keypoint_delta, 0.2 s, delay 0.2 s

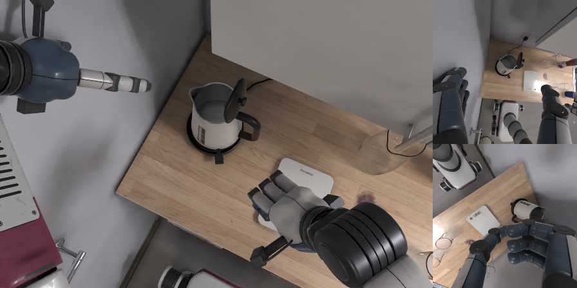R 99 625 66, -24 94 26, -56 -35 75, 0, tips 0 0 145, 23 11 109, 0 11 108, -23 11 109. L -179 488 258, 35 84 41, 91 -19 -38, 126, tips 0 76 145, 23 -74 147, 0 -74 147, -23 -74 147. Camera 1088, 0 96 29, 100 0 0

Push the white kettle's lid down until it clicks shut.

R512569550450469546469461550t500501500i500500500m500500500r500500500 L500500500500500500500500500
